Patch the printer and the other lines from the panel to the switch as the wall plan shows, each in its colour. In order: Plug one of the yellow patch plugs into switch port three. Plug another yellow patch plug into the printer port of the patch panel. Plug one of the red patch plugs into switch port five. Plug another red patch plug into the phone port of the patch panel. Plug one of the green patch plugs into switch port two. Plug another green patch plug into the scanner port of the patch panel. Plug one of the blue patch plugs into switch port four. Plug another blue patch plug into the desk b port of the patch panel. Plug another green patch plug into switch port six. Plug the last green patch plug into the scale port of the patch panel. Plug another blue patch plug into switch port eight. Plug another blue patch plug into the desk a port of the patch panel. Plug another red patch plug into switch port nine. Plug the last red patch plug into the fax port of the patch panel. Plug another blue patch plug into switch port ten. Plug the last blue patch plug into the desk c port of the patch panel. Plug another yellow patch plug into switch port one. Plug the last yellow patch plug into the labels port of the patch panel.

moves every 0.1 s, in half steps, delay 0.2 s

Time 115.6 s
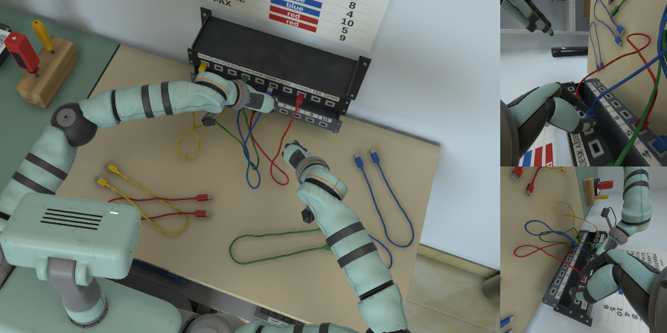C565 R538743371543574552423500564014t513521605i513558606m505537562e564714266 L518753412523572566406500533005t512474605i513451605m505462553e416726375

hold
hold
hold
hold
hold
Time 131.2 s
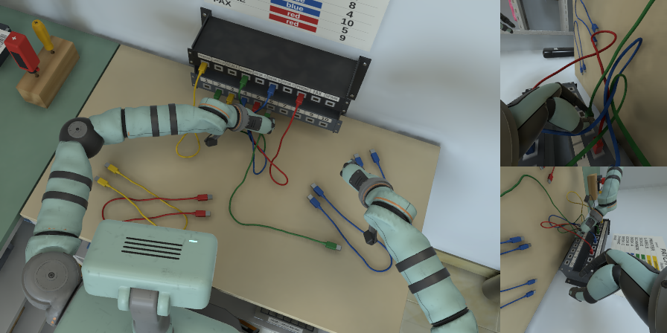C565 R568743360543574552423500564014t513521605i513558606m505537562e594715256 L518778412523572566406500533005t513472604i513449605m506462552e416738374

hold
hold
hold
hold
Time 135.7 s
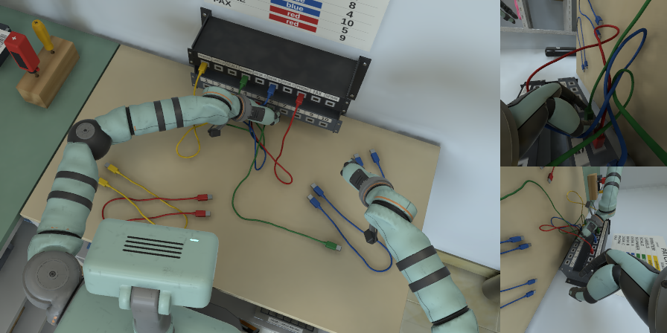C565 R568743361543574552423500564014t513521605i513558606m505537562e594714256 L520778417525574563406503534013t511478604i513442605m505464562e419740374

L494500479518500491500t501499500
L496500486511500496500t501498500
L497498495504500498500t502497500
hold
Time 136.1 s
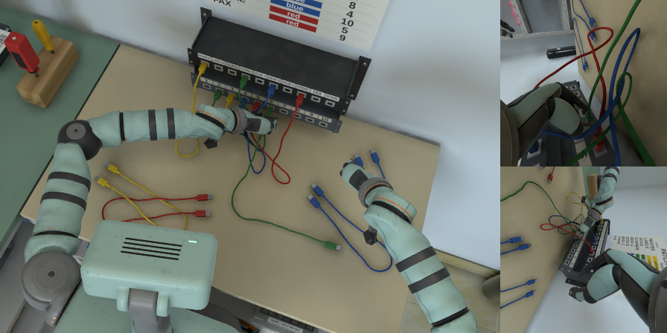C565 R568743360543574552423500564014t513521605i513558606m505537562e594714256 L519778413528564571406503534012t511479604i513445605m505464562e414742374

L497496497t501497500i500503500
Lt500496500i500505500
Lt500496500
Lt500496500i500505500
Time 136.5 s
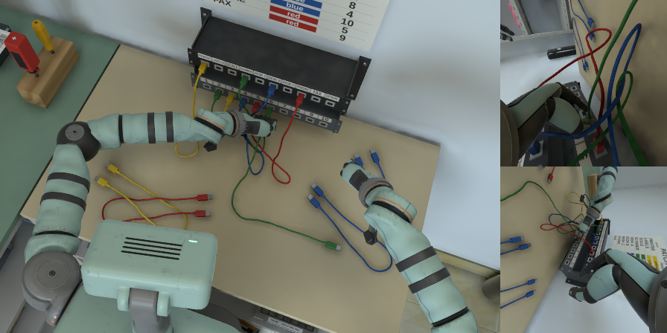C565 R568743360543574552423500564014t513521605i513558606m505537562e594714256 L519778412529561574406503534009t513476604i513445605m505464562e414743374

Lt500496500i500504500
Lt500497499i500504499
Lt501488496i502512495m500500499
Lt502481492i504519491m500500497
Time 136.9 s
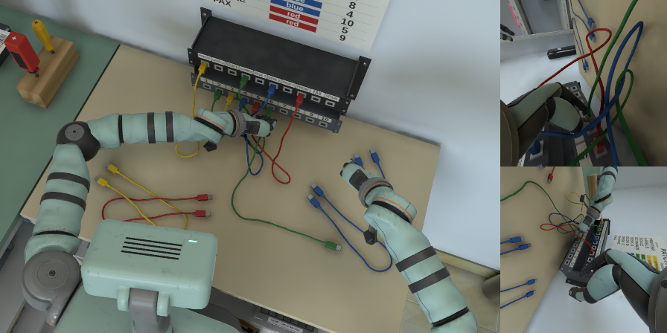C565 R568743360543574552423500564014t513521605i513558606m505537562e594714256 L519778412529561573406503534002t513471604i513451606m505464562e414743374

Lt502484494i503516493
Lt502482493i503518492
L498498499m500500497
Lt502483493i503517492
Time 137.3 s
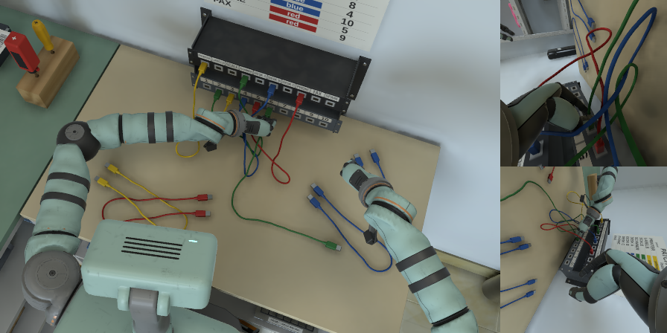C565 R568743360543574552423500564014t513521605i513558606m505537562e594714256 L519778413529561573406503534000t513468603i514454604m505464560e414743374

L497496500t501485494i502516493
L499496502t500487495i501514494m501500497
L499498504t501489496i502512495
L499498507t501490497i502511496
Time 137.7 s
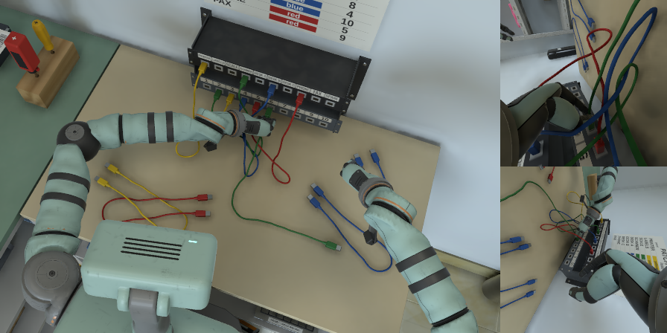C565 R568743360543574552423500564014t513521605i513558606m505537562e594714256 L519778413529561573406503534000t513468604i514454605m505464557e414743374

L501498508t501491497i502510496m500499498
L501500514i501509497
L502500517t499492497i501508497
L502500520m500499499
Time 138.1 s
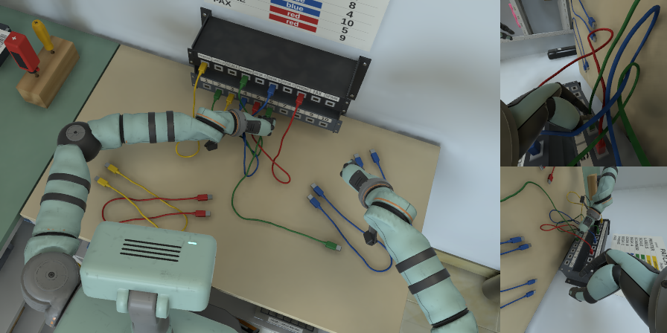C565 R568743360543574552423500564014t513521605i513558606m505537562e594714256 L519778413529562573406503535000t514468604i514454605m506463554e414742374

L502502523
L502504520i502509497
Lt498490497i502510496
Lt498488496i502511495
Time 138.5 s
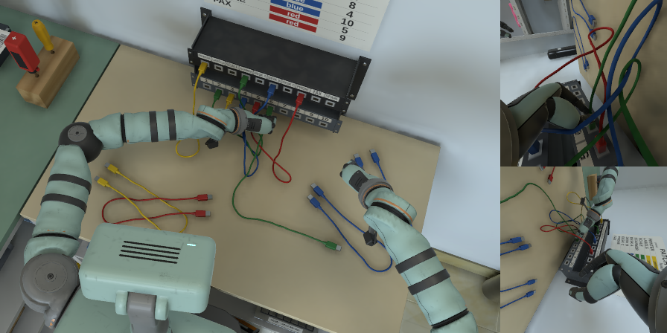C565 R568743360543574552423500564014t513521605i513558606m505537562e594714256 L520778414529562573406503535000t516468604i514454605m506462553e416742374

L500504516
hold
L500502513t497494498i500506498m500500501
L500502510t496503500i499496500m500502504
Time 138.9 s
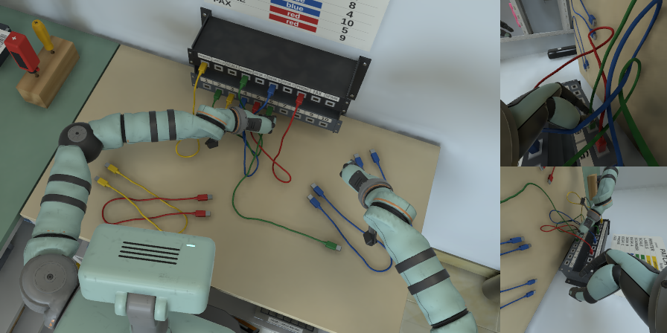C565 R568743360543574552423500564014t513521605i513558606m505537562e594714257 L520778414529562573406503535000t517468604i514454604m506462553e416742374

L496502505t496510501i498489501m500501506
L494498498t496511501i498487501m499501508
L490488484t497511501i499487501
L486476467i500494500m500501503
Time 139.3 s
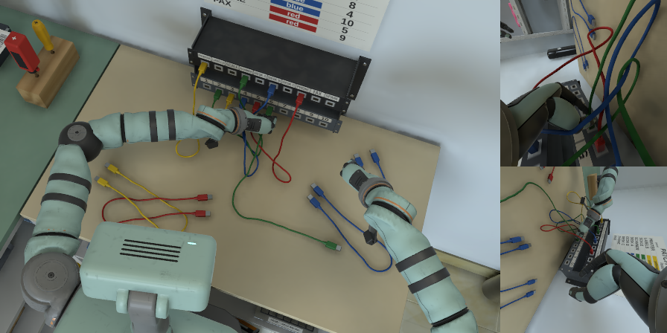C565 R568743360543574552423500564014t513521605i513558606m505537562e594714256 L519778414529562573406503534004t514473604i513449605m506463557e415742374

L484470463t499503500i500499500m500500502
L484474463t500499500i500501500m500500501
L483486460502500501500t501498500
L481496451i500501500
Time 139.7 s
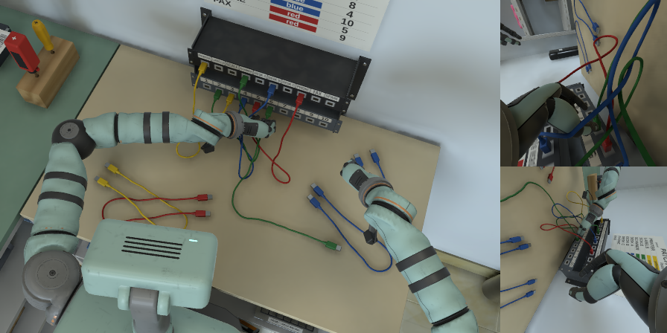C565 R568743360543574552423500564014t513521605i513558606m505537562e594714256 L517774408529561574406503534016t512481605i513441605m505464562e411741374

L473498429503498503500
L467496405506498502500
L461496393
L454494395499498502500e478500498
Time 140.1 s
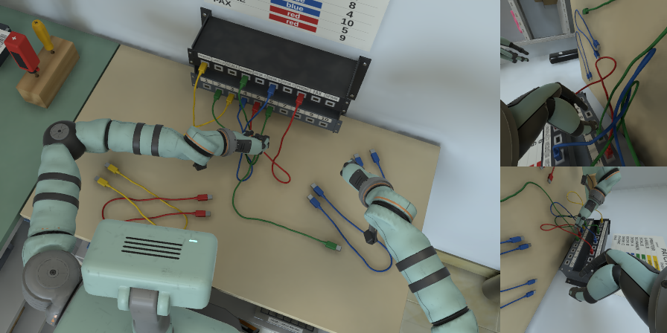C565 R568743360543574552423500564014t513521605i513558606m505537562e594714256 L512773395527560575406501533014t513479605i513442605m505464562e407742374

L437484422495490503500e468482497
L422472456492484504500e452466492
L410462496490484502500
L402454528490484502500
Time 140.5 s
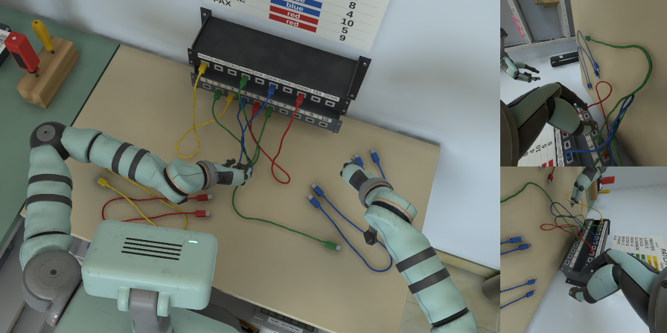C565 R568743360543574552423500564014t513521605i513558606m505537562e594715256 L500771376523561576404500529014t513479605i513442605m505464562e400742373

L400452542492486504500
L404450548492488504500
L405450552493488502500
L407450553493488502500
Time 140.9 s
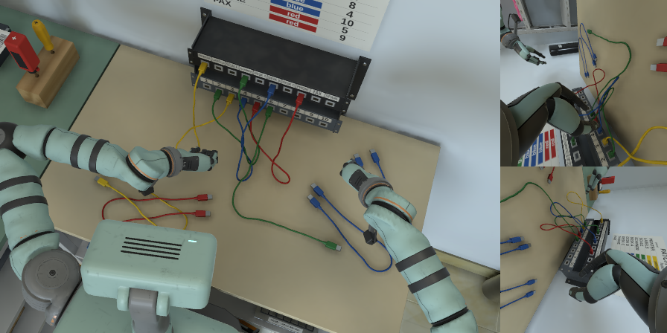C565 R568743360543574552423500564014t513521605i513558606m505537562e594715256 L479762382514566574402500518014t513479605i513442605m505464562e381732366

L407452553492488501500
L409452554492486501500
L413452552492486501500
L421456549493486502500
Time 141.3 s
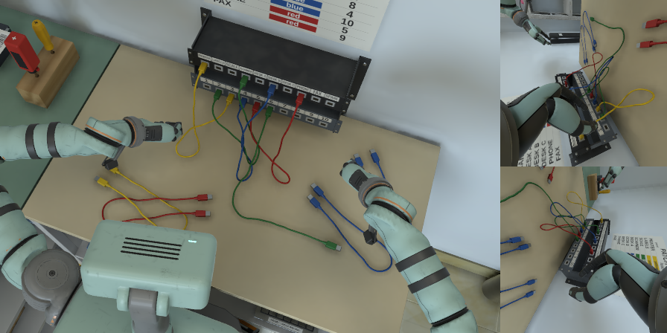C565 R568743360543574552423500564014t513521605i513558606m505537562e594715256 L458752393507570571400500509014t513479605i513442605m505464562e363723352

L441466537494488501500
L462478523497492500500
L481488510499496502500
hold
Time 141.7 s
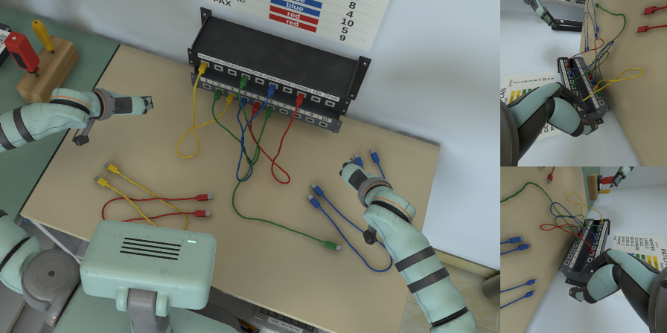C565 R568743360543574552423500564014t513521605i513558606m505537562e594715256 L443744403501574567400500501014t513479605i513442605m505464562e355720343

hold
hold
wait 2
L501498498
hold
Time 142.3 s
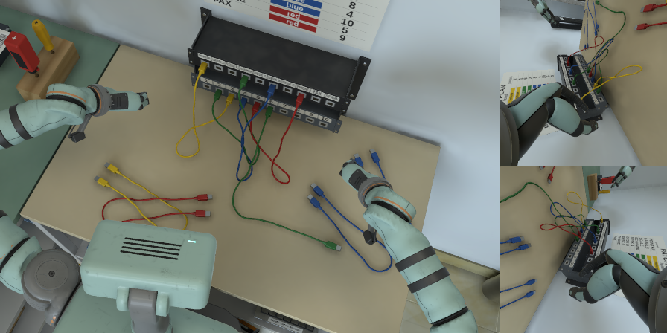C565 R568743360543574552423500564014t513521605i513558606m505537562e594715256 L441743404499574567400500499014t513479605i513442605m505464562e355720342

hold
hold
B500495500
B500483500
B501469500
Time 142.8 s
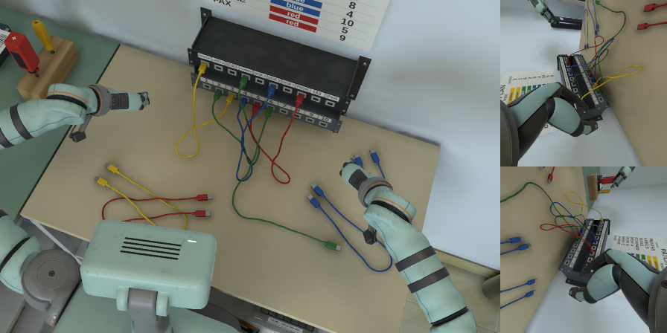C565 R568743360543574552423500564014t513521605i513558606m505537562e594715256 L442743404499574567400500499014t513479605i513442605m505464562e355720342

B501457500
B501451500
B501454500
B501464500
